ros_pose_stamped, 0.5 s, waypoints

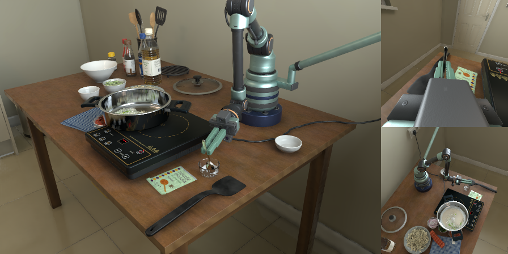R 429 163 99, 92 35 -20, 35 -93 -1, 7. Camera 948 721 556, -57 -69 -45, -76 65 -3
pose: {position: {x: 0.4289, y: 0.1634, z: 0.0989}, orientation: {x: -0.763, y: -0.138, z: -0.621, w: 0.116}}
gripper: {position: 0.0066}

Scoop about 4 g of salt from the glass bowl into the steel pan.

pose: {position: {x: 0.4289, y: 0.1633, z: 0.0949}, orientation: {x: -0.763, y: -0.138, z: -0.621, w: 0.115}}
gripper: {position: 0.0000}
